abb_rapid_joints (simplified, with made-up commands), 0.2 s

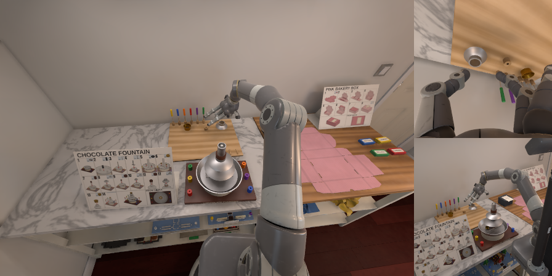R joints 10 53 24 61 -23 56 -127, 858 85 141, 34 23 -91, -47 88 4, 57, tips 0 -41 176, 30 125 157, 0 39 178, -30 124 157. Torso joints 771. Base. Camera 21 160 782, 70 3 -71, 4 -100 0
MoveAbsJ [10.2,53.3,23.8,61.1,-23.3,55.6,-126.7], v10, fine, tool0;
g_MoveTo 57.3;
Set_thumb [0.0,-41.1,175.8];
Set_index [30.3,124.8,156.8];
Set_middle [0.0,39.4,178.1];
Set_ring [-30.3,124.4,156.9];
Set_torso [770.7];
Set_base [0.0,0.0,0.0];

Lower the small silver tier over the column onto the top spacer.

MoveAbsJ [9.1,60.8,24.5,50.8,-24.3,57.9,-131.4], v300, fine, tool0;
g_MoveTo 58.2;
Set_thumb [0.0,-41.5,175.8];
Set_index [30.3,124.9,156.7];
Set_middle [0.0,40.0,178.1];
Set_ring [-30.3,124.5,156.7];
